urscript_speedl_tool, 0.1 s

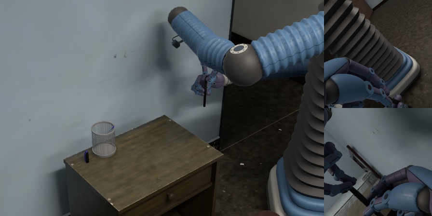R 187 977 1658, -17 -1 -98, -98 0 17, 6, tips 15 32 144, 25 52 142, 6 52 142, -10 36 58. L 178 909 1656, 2 100 -2, -98 3 20, 2, tips 16 -36 144, 23 -53 142, 6 -52 142, -8 -32 71. Camera 1560, 1 54 84, 100 -2 0

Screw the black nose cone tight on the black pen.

speedl(in_tool([0.000, 0.000, 0.000, 0.00, 0.00, 0.00]), a=5) # right
rq_move(255) # right
set_thumb([0.000, 0.000, 0.000]) # right
set_index([0.000, 0.000, 0.000]) # right
set_middle([0.000, 0.000, 0.000]) # right
set_ring([0.000, 0.000, 0.000]) # right
speedl(in_tool([-0.008, -0.001, 0.003, -0.02, -0.01, 1.42]), a=5) # left
rq_move(255) # left
set_thumb([0.000, 0.000, 0.000]) # left
set_index([0.000, 0.000, 0.000]) # left
set_middle([0.000, 0.000, 0.000]) # left
set_ring([0.000, 0.000, 0.000]) # left
